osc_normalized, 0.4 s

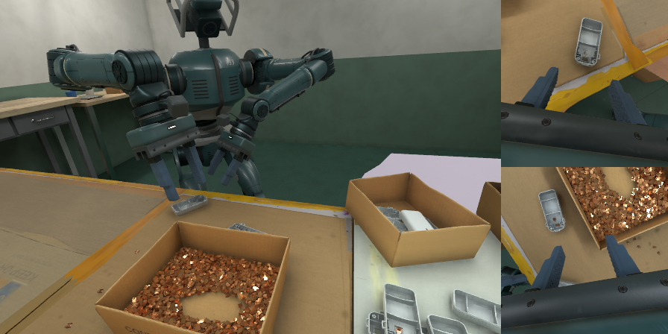R 620 -239 151, 24 15 -96, 52 -85 0, 58. L 446 -130 66, 9 -64 -76, -99 -16 2, 70. Camera 1033 -291 362, -83 37 -42, 43 90 -7

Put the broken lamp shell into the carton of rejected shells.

[-0.109, -0.513, 0.149, 0.000, 0.000, 0.000, -0.05, 0.044, -0.265, -0.013, 0.139, 0.023, -0.003, -0.28]
